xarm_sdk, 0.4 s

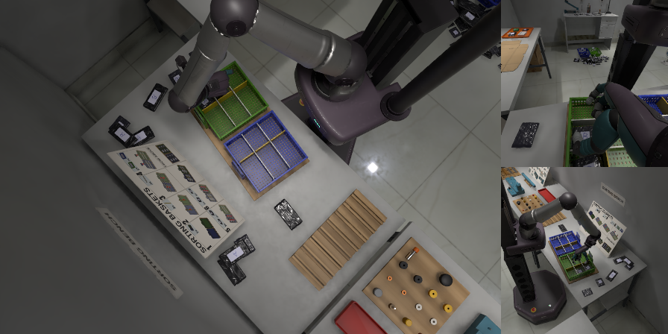R 354 -242 896, -13 -54 -83, -98 21 2, 39, tips 15 10 115, 15 84 117, 6 44 74, -10 40 66, -21 39 60. Base. Camera 473 262 1972, -7 -15 -99, -89 45 0
arm.set_servo_cartesian([353.6, -242.4, 895.8, 178.8, -34.0, -101.4])
arm.set_gripper_position(347)
arm.move_thumb(15.3, 9.7, 115.3)
arm.move_index(14.9, 84.1, 116.6)
arm.move_middle(6.2, 43.7, 74.2)
arm.move_ring(-10.1, 40.3, 66.2)
arm.move_little(-21.1, 39.0, 59.9)
base.move(0.0, 0.0, 0.0)

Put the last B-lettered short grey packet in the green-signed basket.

arm.set_servo_cartesian([347.9, -242.3, 896.3, 171.9, -24.8, -130.9])
arm.set_gripper_position(344)
arm.move_thumb(15.3, 9.6, 115.3)
arm.move_index(15.4, 84.1, 116.7)
arm.move_middle(6.2, 43.8, 73.4)
arm.move_ring(-10.1, 40.2, 65.9)
arm.move_little(-20.8, 39.0, 60.0)
base.move(-0.1, 0.1, 0.0)
